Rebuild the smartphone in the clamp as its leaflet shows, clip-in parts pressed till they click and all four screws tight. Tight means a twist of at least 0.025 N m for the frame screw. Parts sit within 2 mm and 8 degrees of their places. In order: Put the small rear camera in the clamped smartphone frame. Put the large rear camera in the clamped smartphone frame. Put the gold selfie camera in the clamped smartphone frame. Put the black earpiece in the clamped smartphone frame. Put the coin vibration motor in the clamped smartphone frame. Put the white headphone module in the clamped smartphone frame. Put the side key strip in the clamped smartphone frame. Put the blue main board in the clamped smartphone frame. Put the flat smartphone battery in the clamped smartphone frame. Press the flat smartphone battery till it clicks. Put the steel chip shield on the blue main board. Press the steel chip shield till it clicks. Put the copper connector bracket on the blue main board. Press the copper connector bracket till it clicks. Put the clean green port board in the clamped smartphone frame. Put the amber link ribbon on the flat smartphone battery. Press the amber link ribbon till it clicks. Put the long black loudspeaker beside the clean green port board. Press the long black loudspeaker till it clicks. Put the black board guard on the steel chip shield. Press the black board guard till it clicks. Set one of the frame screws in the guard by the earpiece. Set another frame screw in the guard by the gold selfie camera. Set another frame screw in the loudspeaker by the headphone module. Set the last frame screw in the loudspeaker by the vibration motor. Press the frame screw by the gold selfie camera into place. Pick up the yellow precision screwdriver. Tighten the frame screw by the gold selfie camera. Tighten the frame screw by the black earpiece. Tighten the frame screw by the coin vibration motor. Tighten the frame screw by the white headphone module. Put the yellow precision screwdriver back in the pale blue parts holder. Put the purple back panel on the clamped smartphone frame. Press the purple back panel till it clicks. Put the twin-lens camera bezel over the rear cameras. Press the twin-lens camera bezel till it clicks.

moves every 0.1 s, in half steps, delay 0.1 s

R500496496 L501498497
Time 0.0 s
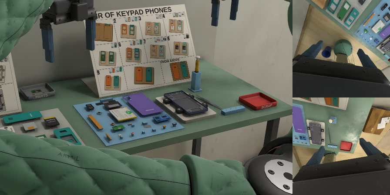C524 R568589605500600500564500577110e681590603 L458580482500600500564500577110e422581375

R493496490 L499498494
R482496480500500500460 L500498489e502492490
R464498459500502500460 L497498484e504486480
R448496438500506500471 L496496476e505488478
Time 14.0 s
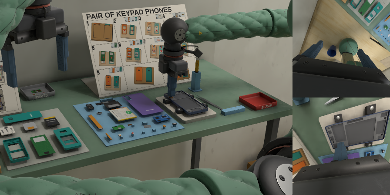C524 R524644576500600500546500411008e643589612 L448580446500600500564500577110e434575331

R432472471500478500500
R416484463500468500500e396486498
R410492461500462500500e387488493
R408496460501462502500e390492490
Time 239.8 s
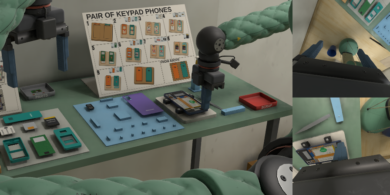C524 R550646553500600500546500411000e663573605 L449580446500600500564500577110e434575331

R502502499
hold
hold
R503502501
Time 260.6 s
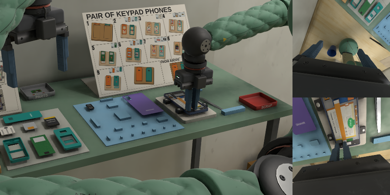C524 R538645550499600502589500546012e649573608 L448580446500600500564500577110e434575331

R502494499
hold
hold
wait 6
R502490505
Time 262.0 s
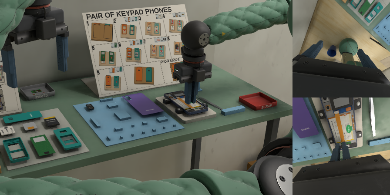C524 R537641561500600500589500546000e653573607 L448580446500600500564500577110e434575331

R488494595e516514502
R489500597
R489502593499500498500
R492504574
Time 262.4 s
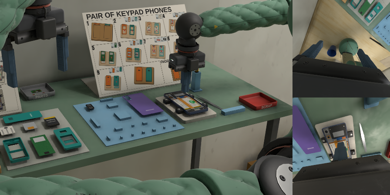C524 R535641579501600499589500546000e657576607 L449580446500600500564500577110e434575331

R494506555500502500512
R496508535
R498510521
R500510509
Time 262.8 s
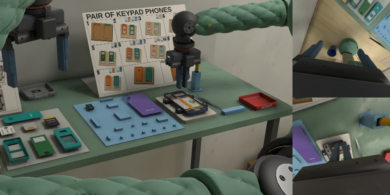C524 R533643588501600499589500545012e658578608 L449580446500600500564500577110e434575331

R501506502
R502502499
R502498499
hold
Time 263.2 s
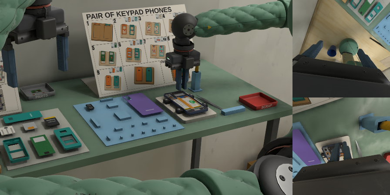C524 R533645589501600499589500545012e658579608 L449580446500600500564500577110e434575331

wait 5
R501498497
hold
hold
hold
hold
R499500498
R499502498
R502502499
R502502499
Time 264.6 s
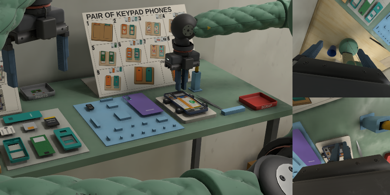C524 R533645589501600499589500545012e657579608 L448580446500600500564500577110e434575331

hold
hold
R504498498500498500494
hold
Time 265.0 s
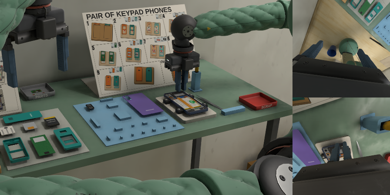C524 R533646589501600499589500545012e657579608 L449580446500600500564500577110e434575331

hold
hold
hold
hold
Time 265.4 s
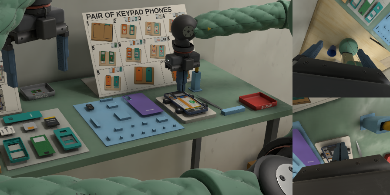C524 R533646589501600499589500546002e658579608 L449580446500600500564500577110e434575331

R499496498
hold
R499498498
Re489492500
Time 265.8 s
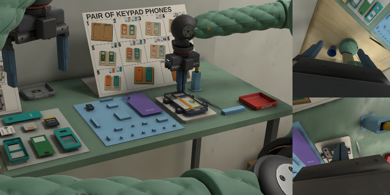C524 R533646589501600499589500546002e657579608 L449580446500600500564500577110e434575331

R501498497
hold
R502498499
hold
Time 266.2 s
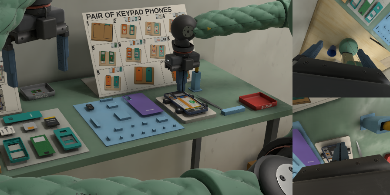C524 R533646589501600499589500546002e657578608 L449580446500600500564500577110e434575331

hold
hold
hold
R501498497
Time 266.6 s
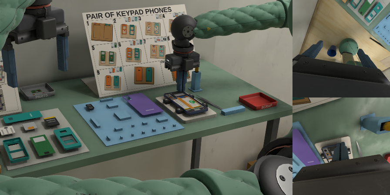C524 R533646589501600499589500546002e657578608 L449580446500600500564500577110e434575331

hold
hold
hold
hold
hold
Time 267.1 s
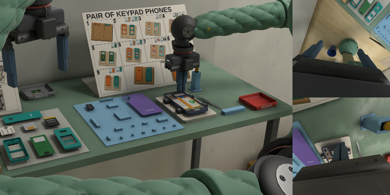C524 R533646589501600499589500546002e657578608 L449580446500600500564500577110e434575331

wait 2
R502498499501502502510
hold
R501496497500500500500
hold
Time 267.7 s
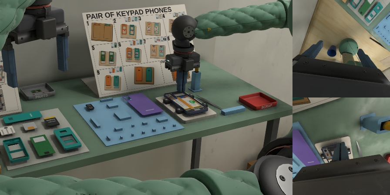C524 R533646589500600500589500545012e657579608 L449580446500600500564500577110e434575331

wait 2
R502496499
R502494499
R502492499
R502490499
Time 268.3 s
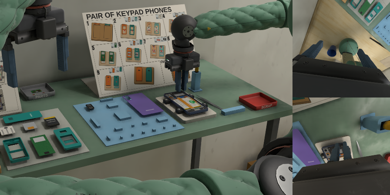C524 R533645589500600499589500545012e657578608 L449580446500600500564500577110e434575331

R502492499
hold
hold
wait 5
R502482499
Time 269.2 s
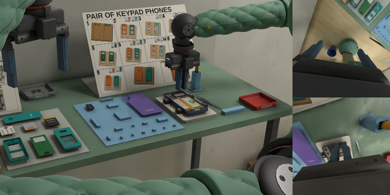C524 R533645589500600499589500545012e658578608 L449580446500600500564500577110e434575331

R503466503500496500522
R511444510500486500500
R521424521500474500500
R528414533500466500500e521488493
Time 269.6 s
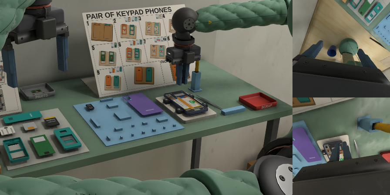C524 R535636590501600499585500552031e661577607 L448580446500600500564500577110e434575331

R534418542500464500500e525486491
R540434550500464500500e529496491
R542452556500468500500
R537476547502480499500
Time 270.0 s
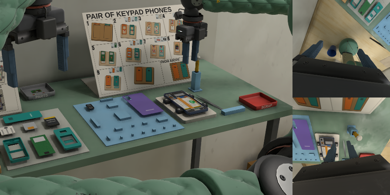C524 R544619602500600499566500575034e669577604 L449580446500600500564500577110e434575331

R529494535502490499500
R521502521
R513500514
R507498506
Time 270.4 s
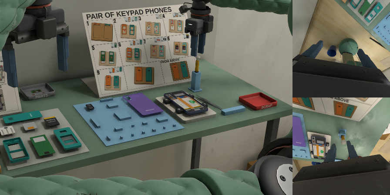C524 R548619608500600500563500578034e673579604 L449580446500600500564500577110e434575331

hold
hold
hold
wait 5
R500510500
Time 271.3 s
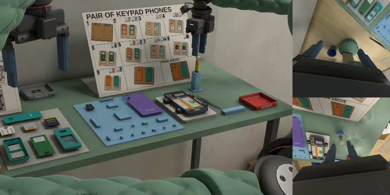C524 R548619608500600500563500578034e674579604 L449580446500600500564500577110e434575331

R500524500498500501500
R502540499497500503500e499510503
R502552499498500505500
R501546497
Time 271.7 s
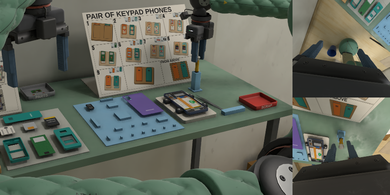C524 R548628609498600499563502578034e675582604 L449580446500600500564500577110e434575331

R498538496498500501500
R498524496
R501514497
R501506497
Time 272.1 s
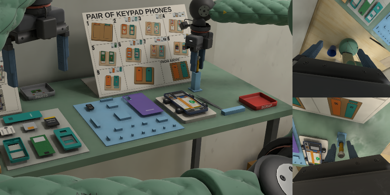C524 R548635609498600498563503578034e675585604 L449580446500600500564500577110e434575331

hold
hold
R502496499500500500466
hold
hold
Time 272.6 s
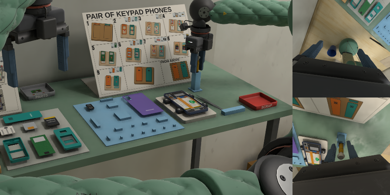C524 R548635609498600498563503578015e676585604 L449580446500600500564500577110e434575331

hold
hold
hold
R501482497
R501464497
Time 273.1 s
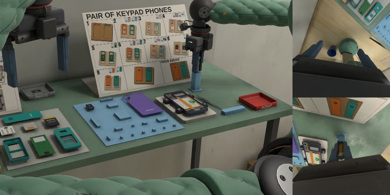C524 R548633609498600498563503578015e676585604 L449580446500600500564500577110e434575331

R502440499e487476499
R501422497e484468498
R492418482502492499500
R479432463502482499500
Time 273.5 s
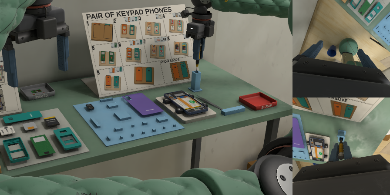C524 R548619607498600498561503579015e674579603 L449580446500600500564500577110e434575331

R463468442502470499500
R451508425504460498500e437474511
R451530425504456498500e437480511
R460536435502460499500e443490510
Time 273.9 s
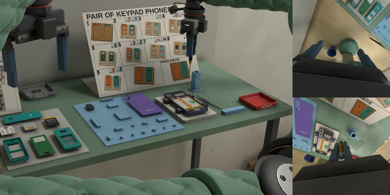C524 R538619593500600500537500593015e663574605 L448580446500600500564500577110e434575331

R474538457500474500500
R488534479500488500500
R499526492
R503516497
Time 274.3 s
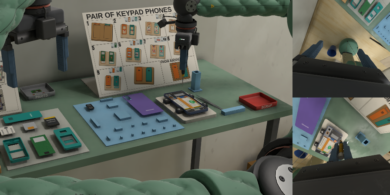C524 R534627587500600501525499597015e659575607 L449580446500600500564500577110e434575331

R502506499
hold
R502498499
hold
hold
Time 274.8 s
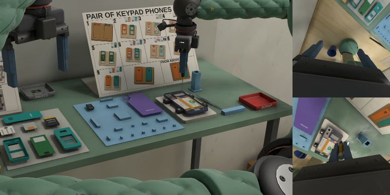C524 R534628587500600500525499597015e659576607 L449580446500600500564500577110e434575331

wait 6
R499500498
R499504498
R502504499
R502502499
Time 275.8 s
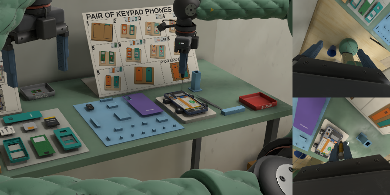C524 R534629587500600500525499597015e658576607 L448580446500600500564500577110e434575331

hold
R502498499
hold
hold
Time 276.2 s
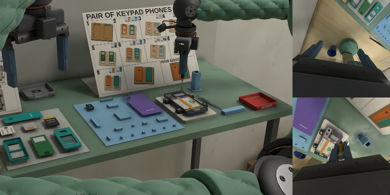C524 R534629587500600500525499597015e659576607 L449580446500600500564500577110e434575331

R502500499
R502504499500506500500
R502504499500546500500e489492500
R502504499500588500500
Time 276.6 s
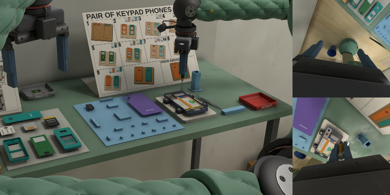C524 R534629587500600501538499592015e658575607 L449580446500600500564500577110e434575331

R502504499500608500500e488488499
R504504498500610500500
R504504498500610500500e493490499
R504504498500610500500
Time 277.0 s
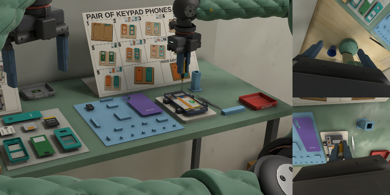C524 R534629587501600500590499544015e658572606 L448580446500600500564500577110e434575331

R504504498500612500500e490488498
R504504498500612500500
R504504498500612500500e490488498
R504504498500610500500
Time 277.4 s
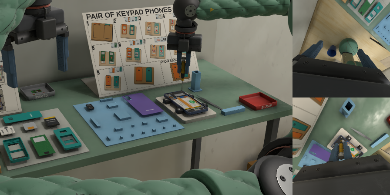C524 R534629587501600500593499463015e659570605 L448580446500600500564500577110e434575331

R502504499500614500500e492484497
R502504499500610500500
R501504497500612500500e492484497
R502504499500612500500
